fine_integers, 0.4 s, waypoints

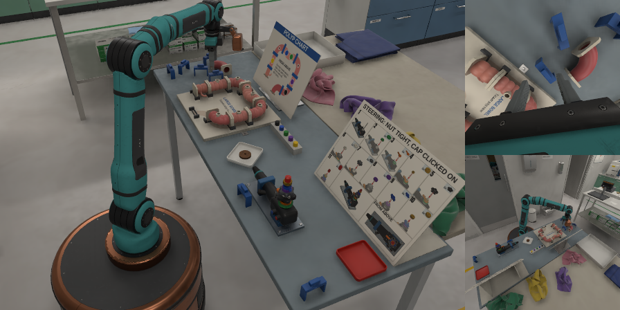R 694 253 961, 0 0 -100, 78 63 -1, 53. Base. Camera -420 -1108 1848, 52 58 -63, 74 -67 0
69416,25288,96097,-13501,-28348,79,5281,0,0,0

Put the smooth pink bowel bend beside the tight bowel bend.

78829,30888,94601,-19277,-24768,32,5281,-1,4,0
